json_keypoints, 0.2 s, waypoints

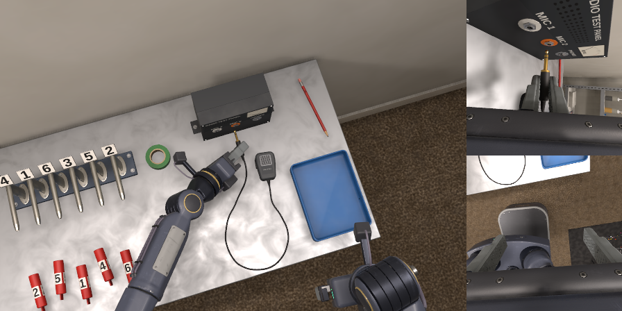R 385 -225 1129, 0 0 -100, 0 -100 0, 110. L 744 -98 865, 57 -70 -43, 4 -50 87, 11. Camera 440 -15 2116, 23 -5 -97, -21 -98 0
{"right": {"points": [385.5, -224.6, 1249.5, 385.5, -159.5, 1129.5, 385.3, -289.5, 1129.5]}, "left": {"points": [675.8, -14.2, 916.6, 744.7, -106.1, 878.4, 743.4, -90.6, 851.5]}}

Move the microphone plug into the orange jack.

{"right": {"points": [385.4, -224.7, 1249.5, 385.4, -159.6, 1129.6, 385.3, -289.6, 1129.5]}, "left": {"points": [678.3, -21.8, 916.4, 747.3, -110.8, 873.6, 746.5, -100.8, 856.3]}}
